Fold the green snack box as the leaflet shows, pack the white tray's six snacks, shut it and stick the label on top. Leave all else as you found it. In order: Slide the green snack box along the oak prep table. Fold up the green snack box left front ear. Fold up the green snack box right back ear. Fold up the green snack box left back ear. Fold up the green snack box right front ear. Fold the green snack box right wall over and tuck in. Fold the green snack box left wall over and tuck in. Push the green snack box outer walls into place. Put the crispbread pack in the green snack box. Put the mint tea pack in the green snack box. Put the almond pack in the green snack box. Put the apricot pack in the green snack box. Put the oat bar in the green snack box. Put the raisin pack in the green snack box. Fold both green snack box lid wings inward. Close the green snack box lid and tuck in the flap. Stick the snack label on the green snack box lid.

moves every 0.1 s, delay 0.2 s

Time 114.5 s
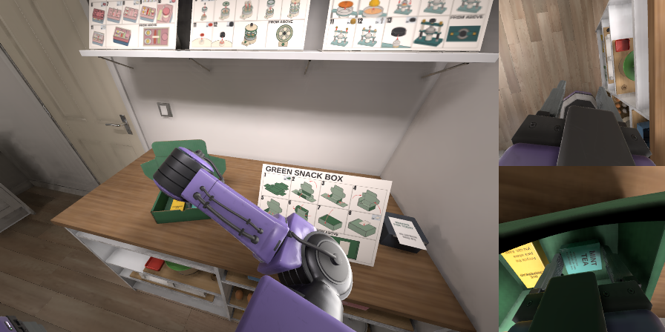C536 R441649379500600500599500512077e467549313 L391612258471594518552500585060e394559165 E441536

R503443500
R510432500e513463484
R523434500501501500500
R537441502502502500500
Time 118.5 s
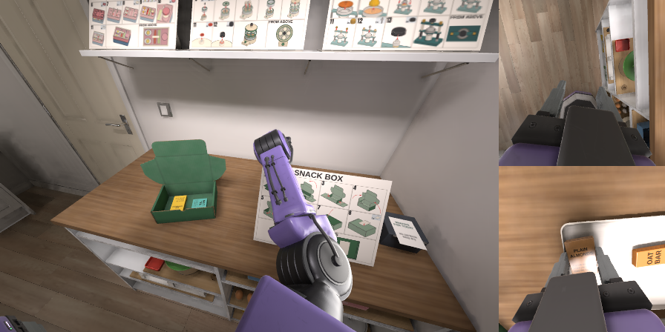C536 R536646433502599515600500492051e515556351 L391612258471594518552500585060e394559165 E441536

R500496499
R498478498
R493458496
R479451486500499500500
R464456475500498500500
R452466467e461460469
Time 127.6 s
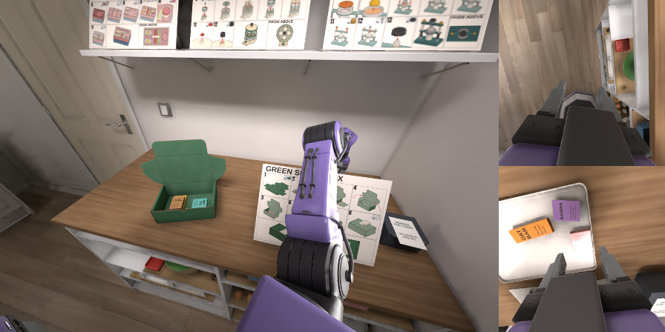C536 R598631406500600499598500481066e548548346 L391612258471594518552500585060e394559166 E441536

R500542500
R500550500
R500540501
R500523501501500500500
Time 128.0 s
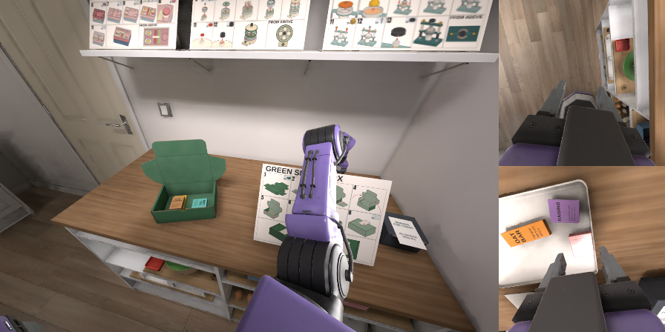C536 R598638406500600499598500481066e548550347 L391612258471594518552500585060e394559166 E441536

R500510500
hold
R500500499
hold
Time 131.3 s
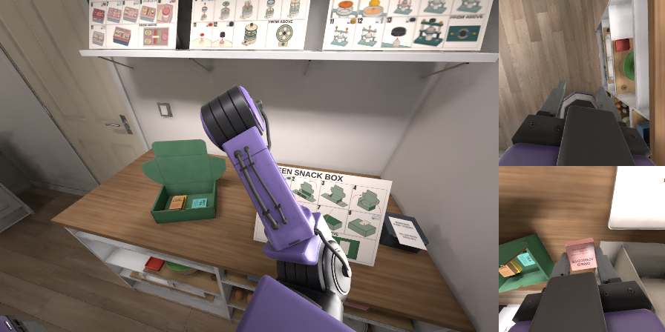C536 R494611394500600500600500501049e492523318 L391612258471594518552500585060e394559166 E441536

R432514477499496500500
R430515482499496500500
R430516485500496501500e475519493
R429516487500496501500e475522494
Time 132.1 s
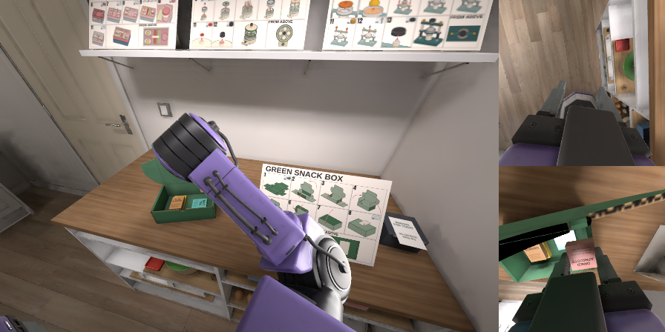C536 R450620381501600500600499510049e476531308 L391612258470594518552500585060e394559166 E441536

R491501499
hold
hold
hold
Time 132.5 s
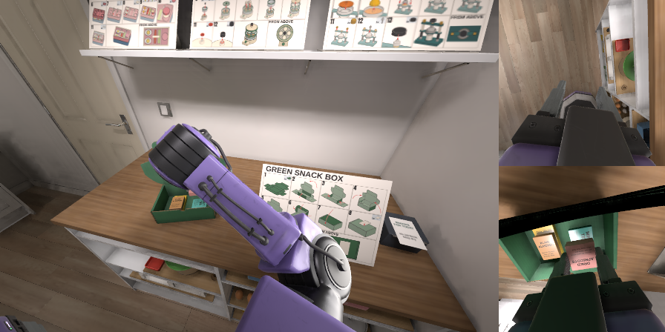C536 R440623379500600500599500512049e472535308 L391612258471594518552500585060e394559165 E441536

R500515502
R500530503
R500544504
R499546504
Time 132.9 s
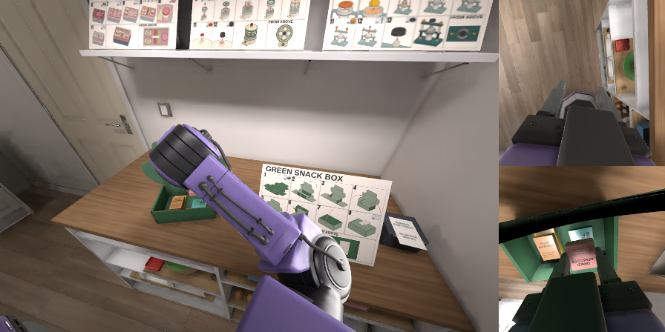C536 R441625379500600500599500512049e472536309 L391612258471594518552500585060e394559166 E441536

R499541503e491523508
R500532501e492518505
R500519500e495511502
hold
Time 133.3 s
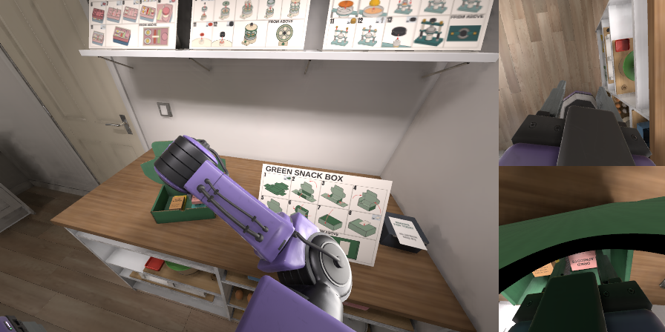C536 R440639380500600499599500512049e470543312 L391612258471594518552500585060e394559165 E441536

hold
hold
hold
R500500500500500500514
R500500500500500500512
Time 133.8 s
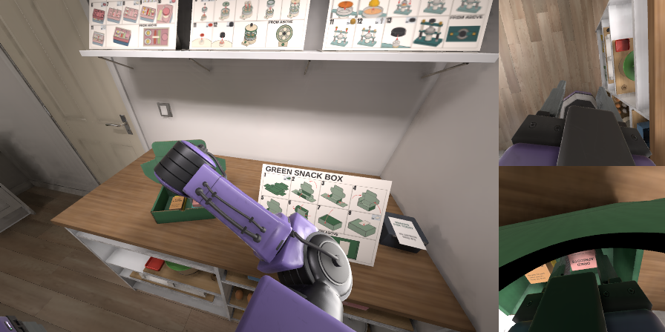C536 R440643380500600500599500512049e468546313 L391612258471594518552500585060e394559166 E441536

hold
hold
R501488500
R501466500
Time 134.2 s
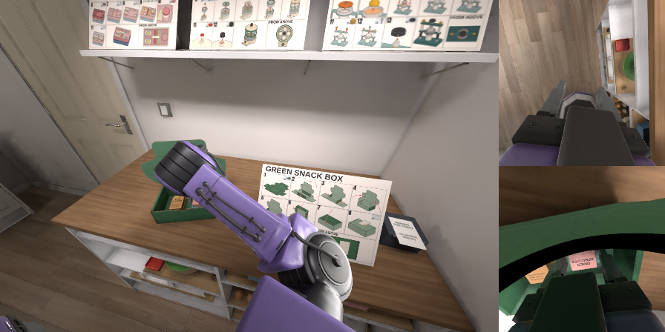C536 R440643380500600500599500512061e468546313 L391612258471594518552500585060e394559166 E441536

R508449501500503499500
R520444502501507499500
R536452504501514499500
R550463507501519499500e514474488
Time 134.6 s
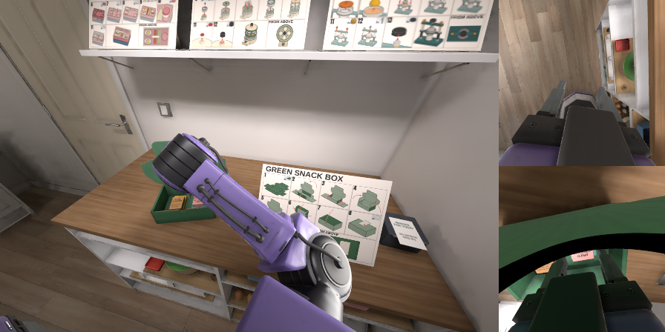C536 R441632381500600500599500510061e470541312 L391612258471594518552500585060e394559165 E441536

R560472508501522498500
R564477509501524498500
R565480510502525498489
R565483511502525498500
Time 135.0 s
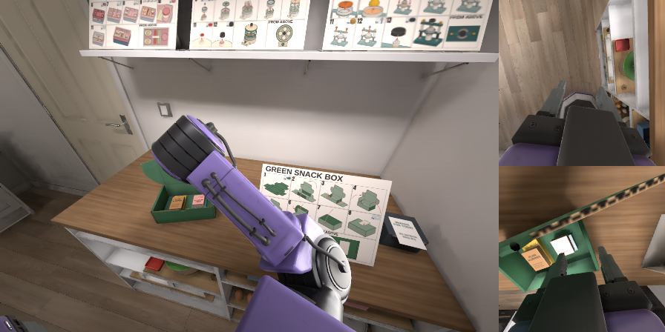C536 R457620383501600501599499490061e475532308 L391612258471594518552500585060e394559166 E441536

R565490514502525498500
R565497518501525497500
R564504522501525497500e509504521
R563510525501525497500e509509527
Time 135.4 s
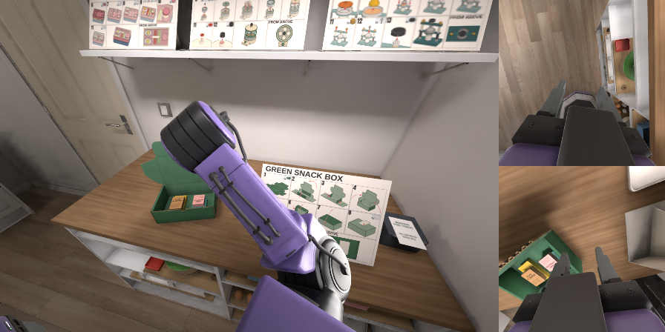C536 R478615387503600503593498463050e480526308 L391612258471594518552500585060e394559166 E441536

R563514526502524498500e510512530
R563516526502524498500
R563515526503524498500
R563514526503525498500
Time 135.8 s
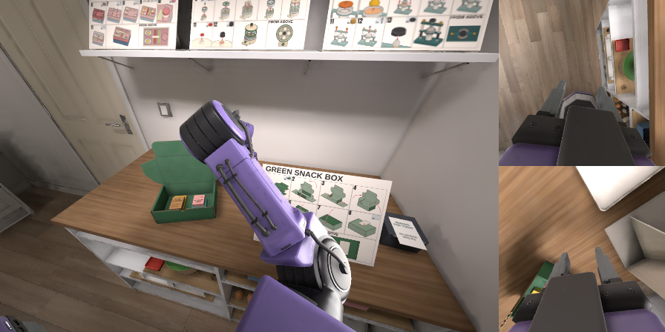C536 R499618395507600502579496438050e484528316 L391612258471594518552500585060e394559165 E441536

R564513526503525498500
R564512525502525498500
R565511524502524497500
R565510523502524497500e528521532
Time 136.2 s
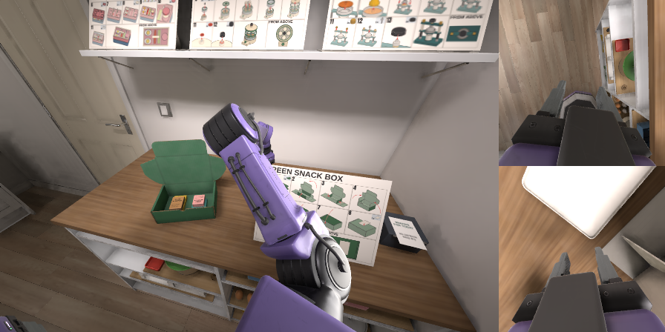C536 R519622403509600502558497419050e490533327 L391612258471594518552500585060e394559165 E441536

R566509523502524497500e530524531
R565509524503524498500e534526531
R565510524503525498500
R565510524503525498500
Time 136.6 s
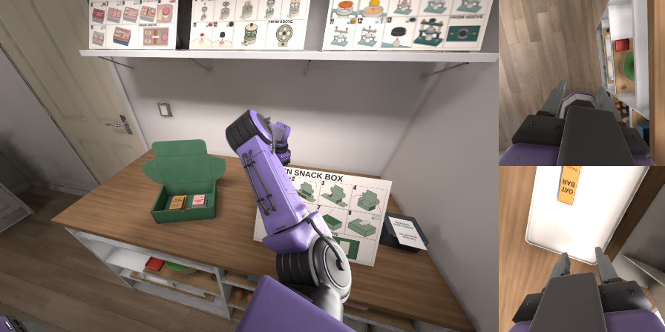C536 R540626411512599501534496406050e499539338 L391612258471594518552500585060e394559165 E441536

R565510523503525498500
R565510523503524498500
R554508519502520498500
R535505513
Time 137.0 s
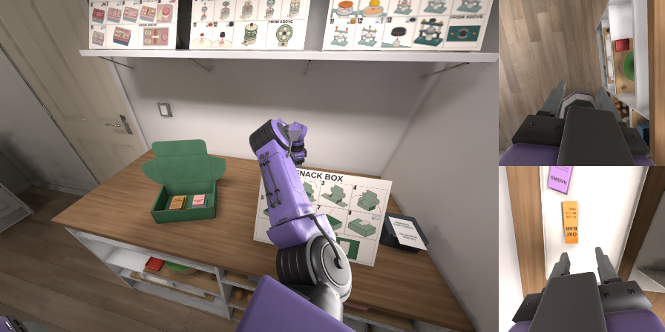C536 R561629419514599499506498400050e513548348 L391612258471594518552500585060e394559165 E441536

hold
hold
R499499500
R499499500501500500500
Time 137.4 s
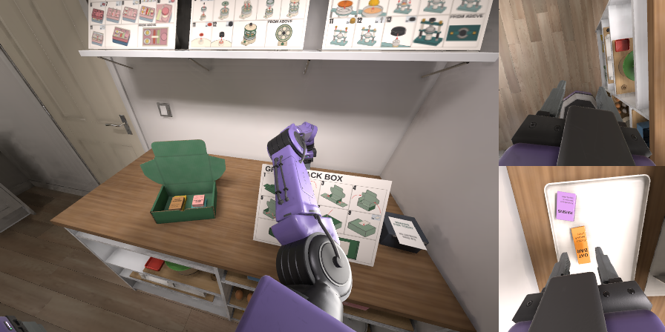C536 R573631423515599498492499400050e525556352 L391612258470594518552500585060e393559165 E441536

hold
hold
hold
Re504496499
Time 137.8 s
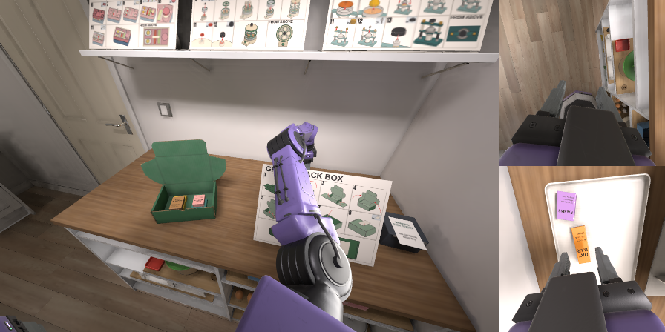C536 R573631423515599499492500400050e525556352 L391612258470594518552500585060e394559165 E441536

Re511491498
Re517487496
Re520486495
Re521487494
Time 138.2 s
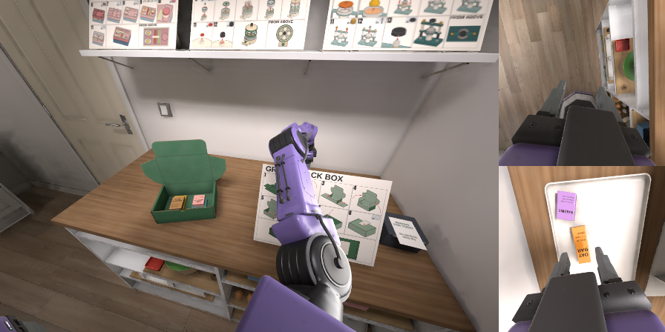C536 R573631423515599499492500400050e527555351 L391612258471594518552500585060e394559165 E441536

Re522489494
Re519492495
hold
hold
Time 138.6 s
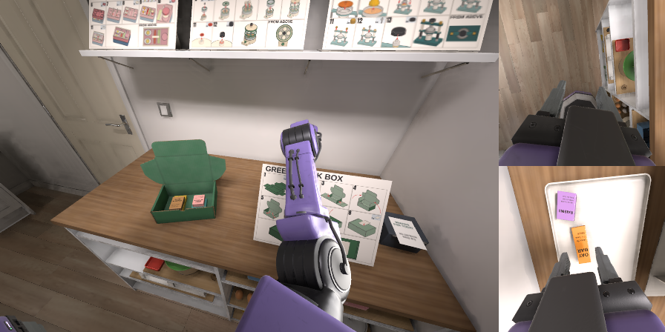C536 R573631423515599499492500400050e533551350 L391612258471594518552500585060e394559165 E441536

hold
hold
R500523501499500492500
R499543502499500486500
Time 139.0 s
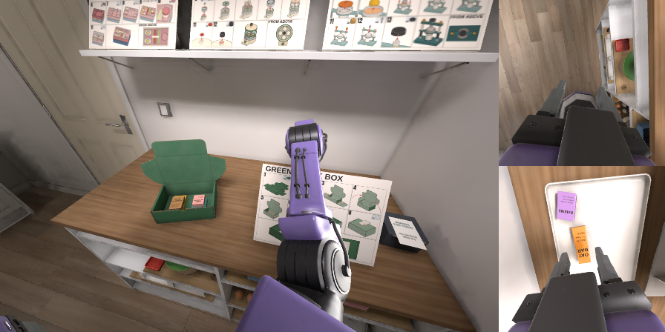C536 R573631423515599499492500400050e536550349 L391612258471594518552500585060e394559165 E441536

R500552502499500486500
R500544502
R501527500
R501512499500500499500
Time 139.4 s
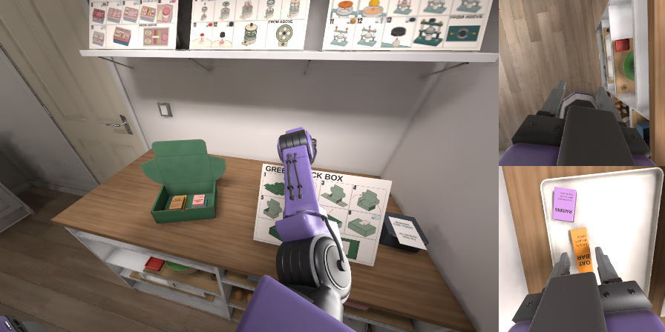C536 R573643423527596497492500400050e532556351 L391612258471594518552500585060e394559165 E441536

hold
hold
hold
R499501500500500500478
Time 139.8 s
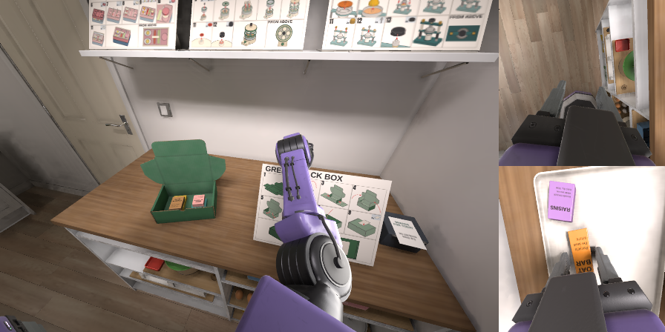C536 R573647423529596497492500400050e531560353 L391612258470594518552500585060e394559166 E441536

R500500500
hold
hold
R499496500
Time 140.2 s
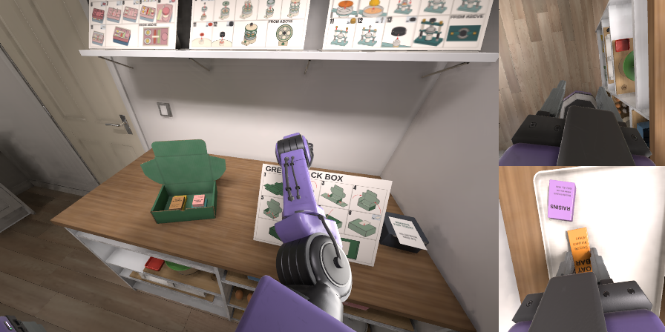C536 R573648423529596497492500400033e531560353 L391612258471594518552500585060e394559165 E441536

R497477499
R492457498500499500500
R476449493500493500500
R460453487500486500500
R446461482500481500500
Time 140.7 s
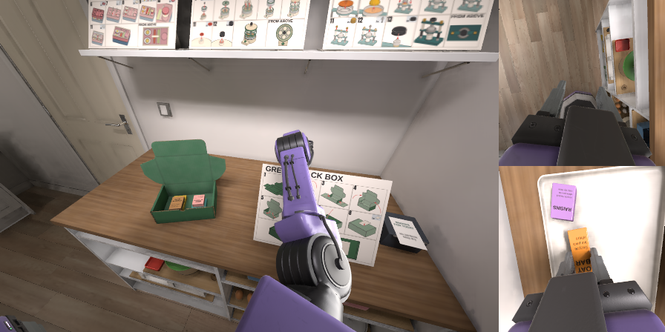C536 R572642423529596498492500400033e530556351 L391612258470594518552500585060e394559165 E441536

R439467480499479500500
R436470480499478500500
R435472480499478500500
R434475478499477500500
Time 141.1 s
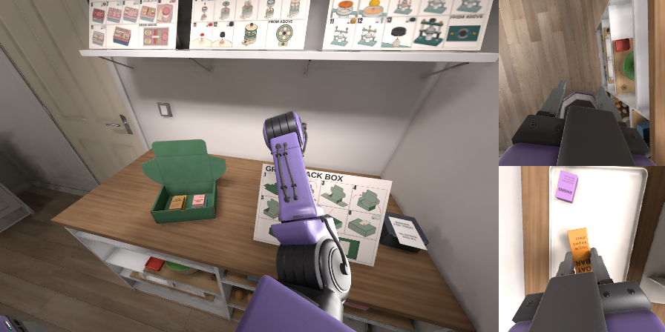C536 R557628419529596503510501400033e519540344 L391612258471594518552500585060e394559166 E441536

R433479476499477500500
R432486474499477500500
R432492473500477500500
R432498471499478500500e479481468
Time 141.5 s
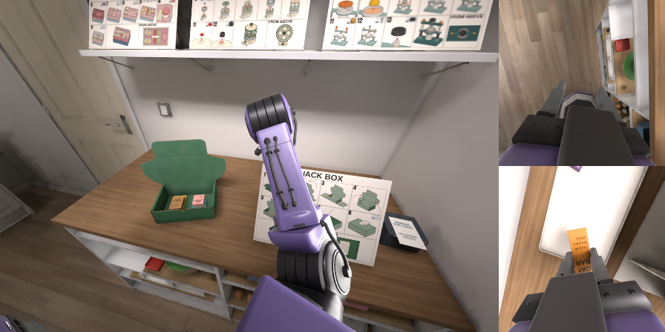C536 R536620412527596510534500406033e508528333 L391612258470594518552500585060e394559166 E441536

R433502470499478500500
R433504469499478500500
R433505469500478500500
R433505469500478500500
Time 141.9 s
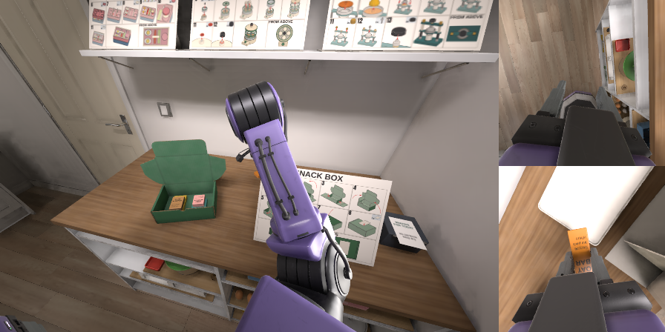C536 R514618403524596517557500418033e501521323 L391612258471594518552500585060e394559166 E441536

R433505469500478500500
R433505469499478501500
R433505469499478501500
R433506469499477501500
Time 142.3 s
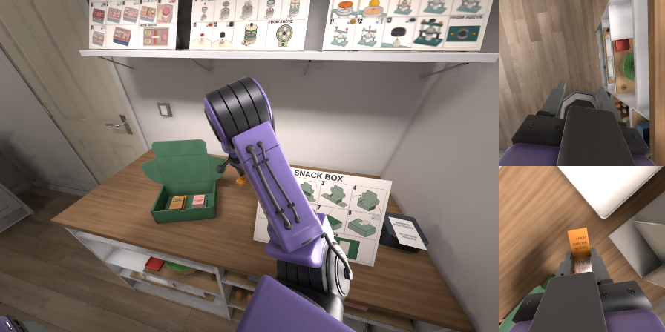C536 R492620393520595523575500434033e494519313 L391612258471594518552500585060e394559166 E441536

R432505469500477500500
R431505471500477500500
R430504475500478500500
R429504482499478500500
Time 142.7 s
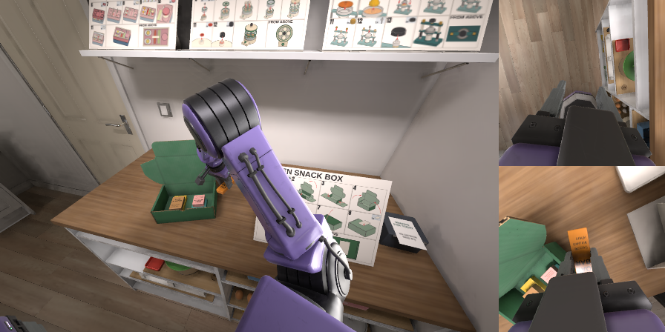C536 R470622383513596526589500455033e489519306 L391612258470594518552500585060e394559165 E441536

R427504490499478501500
R426503497499477501500
R425502503500477501500
R425502506500478501500
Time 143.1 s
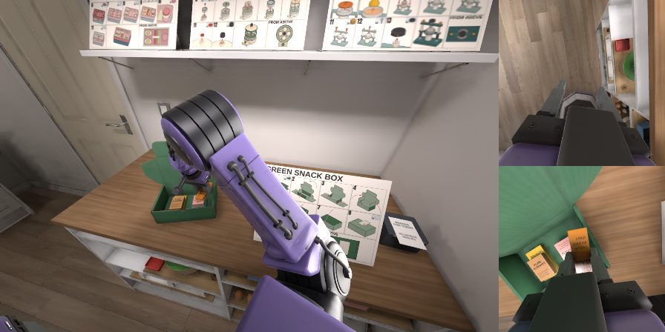C536 R445623376506596529598499482033e481524305 L391612258470594518552500585060e394559166 E441536

R429501506500479501500
R449501505500485501500
hold
hold
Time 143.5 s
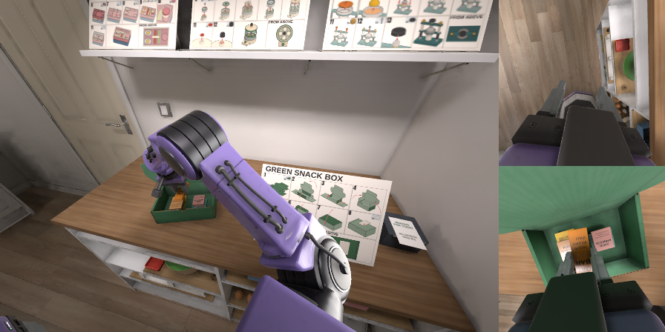C536 R423624377500596529600499504033e476531309 L391612258470594518552500585060e394559166 E441536

R499499501
hold
hold
R500520500
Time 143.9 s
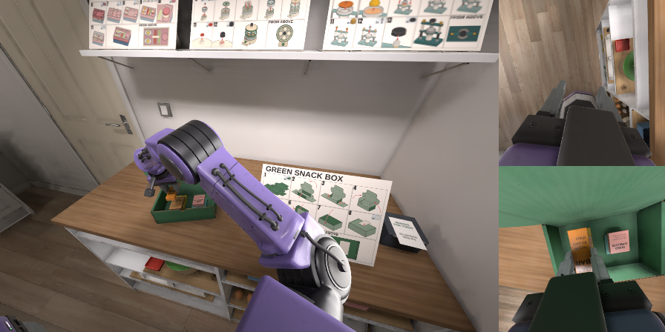C536 R416624378497596529599500511033e474535311 L391612258471594518552500585060e394559165 E441536

R500538500
R501545500
R500536501
R500521500
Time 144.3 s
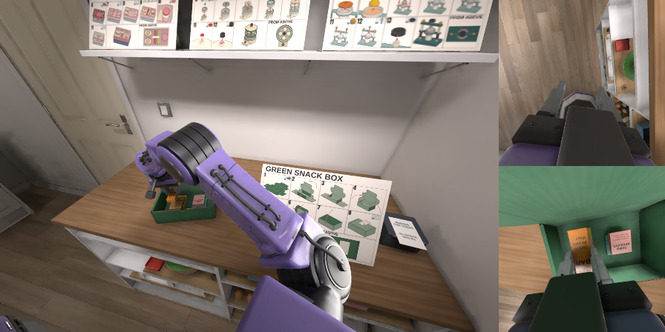C536 R416631378497596529599500511033e472539313 L391612258471594518552500585060e394559166 E441536

hold
hold
hold
hold
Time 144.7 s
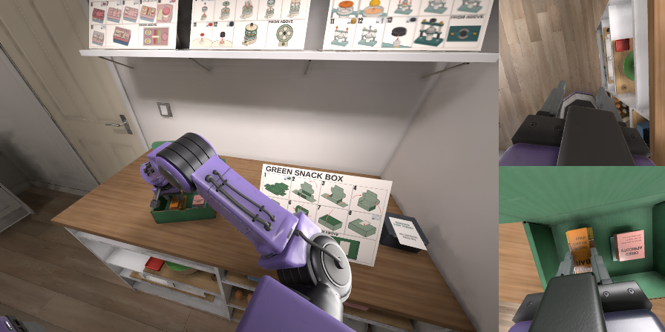C536 R416638378497596529599500511033e471542313 L391612258471594518552500585060e394559165 E441536

R500501500500500500514
R500501500500500500512
hold
hold
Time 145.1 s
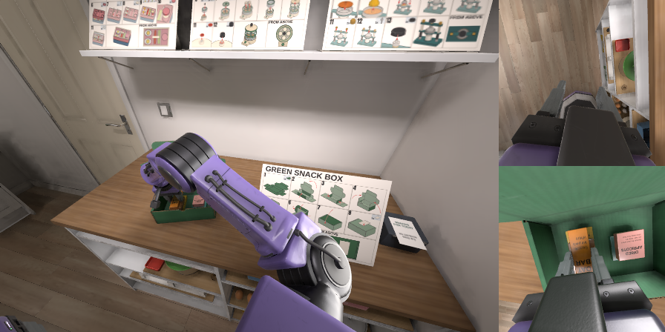C536 R416638378497596529599500511046e470542313 L391612258471594518552500585060e394559166 E441536

R501496500
R504477501
R511459503
R529457507500502500500
R549469511500504500500e530464501
